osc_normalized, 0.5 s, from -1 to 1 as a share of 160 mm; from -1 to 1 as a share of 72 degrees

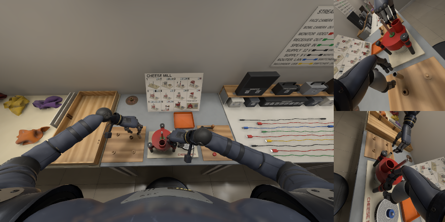R 350 -48 988, 1 -1 -100, 47 88 0, 30, tips 15 25 124, 24 69 125, 6 70 125, -10 41 58, -22 42 52. L 442 201 962, 0 0 -100, -18 98 0, 29, tips 15 -24 124, 24 -69 125, 7 -69 125, -10 -40 66, -21 -39 60. Base. Head 0 54. Camera 124 -1 1626, 58 0 -81, 0 -100 0

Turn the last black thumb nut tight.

[0.004, -0.004, 0.001, -0.004, -0.007, 0.805, 0.35, 0.000, 0.000, 0.000, 0.003, 0.008, 0.000, 0.000, 0.000, 0.000, 0.001, 0.000, 0.014, 0.002, -0.009, 0.021, 0.000, 0.000, 0.000, 0.000, 0.000, 0.000, 0.38, 0.000, 0.000, 0.000, 0.000, 0.000, 0.000, 0.000, 0.000, 0.000, 0.000, 0.000, 0.000, 0.000, 0.000, 0.000, 0.000, 0.000, 0.000, 0.000, 0.000]
